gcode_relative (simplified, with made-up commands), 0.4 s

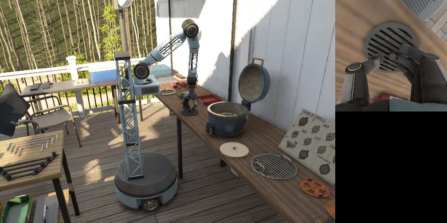R 473 33 44, -5 6 -100, -63 77 7, 38, tips 0 -32 176, 30 30 178, 0 29 178, -30 30 178. Base. Camera -114 -1984 894, 17 91 -38, 98 -20 -5

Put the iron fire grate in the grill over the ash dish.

G91 G1 X0.1 Y-0.5 Z-14.3 A0.0 B0.0 C0.0 S31.9
M100 (thumb) 0.0 -1.7 1.5
M100 (index) 0.0 0.9 -0.1
M100 (middle) 0.0 -0.5 -0.1
M100 (ring) 0.0 0.9 0.0
